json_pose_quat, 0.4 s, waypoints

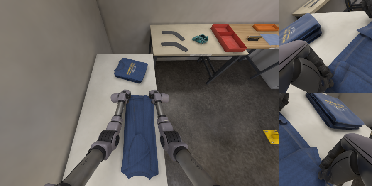R 608 -111 27, -1 13 -99, 93 37 3, 0, tips 15 38 125, 21 53 126, 5 54 126, -11 47 121, -28 48 110. L 609 104 26, -2 -13 -99, -93 37 -3, 0, tips 15 -36 125, 21 -50 125, 5 -50 125, -11 -47 121, -28 -48 109. Base. Head 0 63. Camera 223 0 885, 45 0 -89, 0 -100 0
{"right": {"position": [0.608, -0.111, 0.027], "rotation": [0.041, -0.558, -0.827, -0.048], "gripper": 0.000, "thumb": [0.015, 0.038, 0.125], "index": [0.021, 0.053, 0.126], "middle": [0.005, 0.054, 0.126], "ring": [-0.011, 0.047, 0.121], "little": [-0.028, 0.048, 0.110]}, "left": {"position": [0.609, 0.104, 0.026], "rotation": [0.044, 0.557, -0.828, 0.048], "gripper": 0.000, "thumb": [0.015, -0.036, 0.125], "index": [0.021, -0.050, 0.125], "middle": [0.005, -0.050, 0.125], "ring": [-0.011, -0.047, 0.121], "little": [-0.028, -0.048, 0.109]}, "base": [0.000, 0.000, 0.000], "head": [0.002, 1.101]}

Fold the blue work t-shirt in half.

{"right": {"position": [0.598, -0.111, 0.057], "rotation": [0.087, -0.551, -0.826, -0.077], "thumb": [0.022, 0.083, 0.099], "index": [0.019, 0.025, 0.112], "middle": [0.005, 0.039, 0.118], "little": [-0.029, 0.049, 0.110]}, "left": {"position": [0.599, 0.104, 0.056], "rotation": [0.087, 0.552, -0.826, 0.076], "thumb": [0.021, -0.079, 0.100], "index": [0.018, -0.025, 0.113], "middle": [0.005, -0.039, 0.119]}}
